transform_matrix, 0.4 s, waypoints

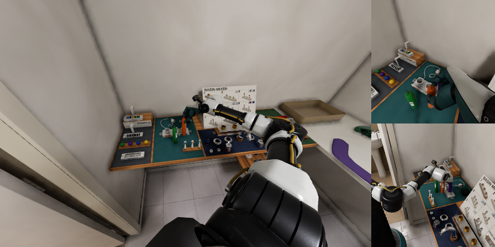R 496 -480 162, 21 53 -82, 93 -37 -1, 9, tips 15 30 124, 15 63 125, 7 44 63, -10 42 57, -22 42 51. Base. Head -44 39. Camera 62 -66 636, 55 -54 -64, -69 -72 1
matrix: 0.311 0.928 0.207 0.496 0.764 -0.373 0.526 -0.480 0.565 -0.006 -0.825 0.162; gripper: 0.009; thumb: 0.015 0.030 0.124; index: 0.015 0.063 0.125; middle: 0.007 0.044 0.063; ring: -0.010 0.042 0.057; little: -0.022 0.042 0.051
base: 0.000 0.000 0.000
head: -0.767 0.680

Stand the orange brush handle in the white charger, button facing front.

matrix: 0.528 0.765 0.369 0.522 0.628 -0.644 0.437 -0.467 0.572 0.001 -0.820 0.166; gripper: 0.000; thumb: 0.017 0.048 0.118; index: 0.018 0.046 0.118; ring: -0.010 0.043 0.056; little: -0.021 0.041 0.052
head: -0.765 0.680
